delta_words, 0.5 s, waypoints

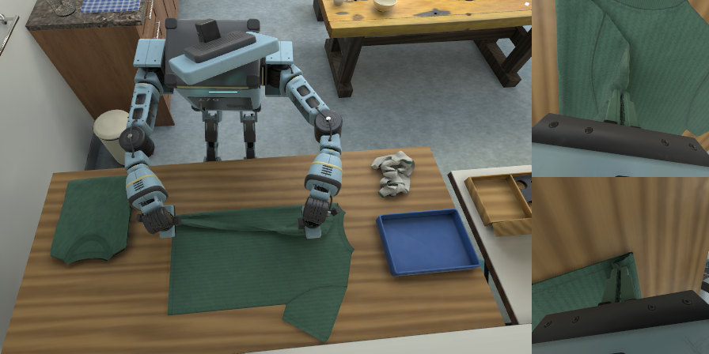R -345 1127 433, -2 94 34, -10 -34 94, 4. L 161 1092 384, 0 100 1, 9 1 -100, 4. Base. Camera 1172, 1 87 49, 100 -1 0

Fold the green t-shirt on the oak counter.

R right 1 down 12 near 2 tipaway 3 close 4 L right 2 down 46 near 12 tipaway 0 open 2
